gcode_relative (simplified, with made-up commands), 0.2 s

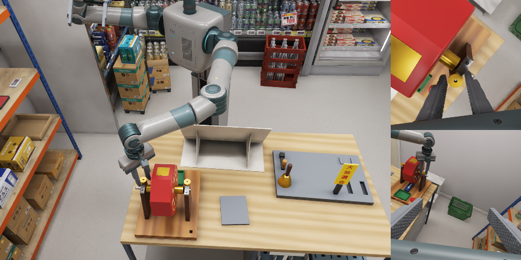R 511 -198 610, 66 56 -51, 72 -66 20, 128. L 766 355 221, -1 0 -100, 99 -14 -1, 35. Base. Camera 1136 983 1216, -51 -47 -72, -65 76 -3

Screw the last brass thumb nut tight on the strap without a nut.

T2 G91 G1 X-0.5 Y0.0 Z-0.1 A0.0 B-0.3 C22.8 S35.1
